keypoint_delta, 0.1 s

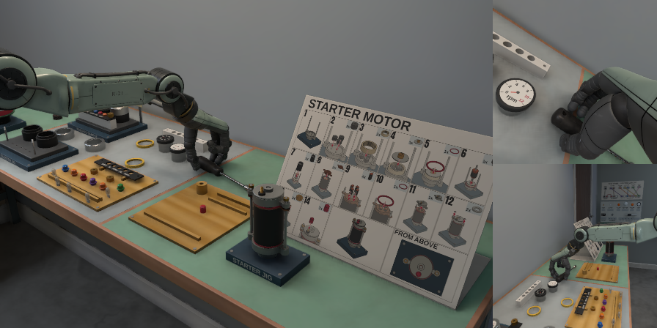R -109 555 1207, -1 100 0, 75 0 66, 42, tips 20 25 148, 31 87 150, 8 87 149, -14 48 80. Base. Camera 580, 0 42 91, 100 1 0

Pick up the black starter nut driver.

R500503500497499498504499504t500500500i500500500m500500500r500500500 B500500500
